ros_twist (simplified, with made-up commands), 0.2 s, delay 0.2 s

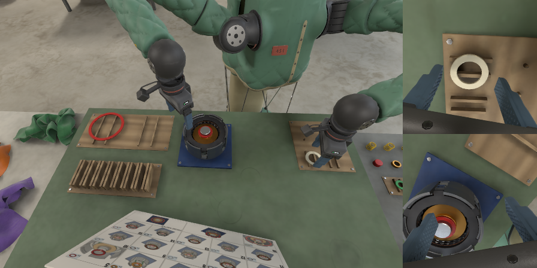R 420 -529 145, 0 1 -100, -91 -42 -1, 88. L 616 -120 43, 0 0 -100, -88 48 0, 69. Camera 839 -536 629, -56 10 -82, 24 97 -5

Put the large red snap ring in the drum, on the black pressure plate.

right_twist: {linear: {x: -0.109, y: -0.212, z: -0.035}, angular: {x: 0.00, y: -0.02, z: 0.31}}
right_gripper: {position: 0.089}
left_twist: {linear: {x: 0.001, y: -0.002, z: -0.001}, angular: {x: 0.00, y: 0.00, z: 0.00}}
left_gripper: {position: 0.069}
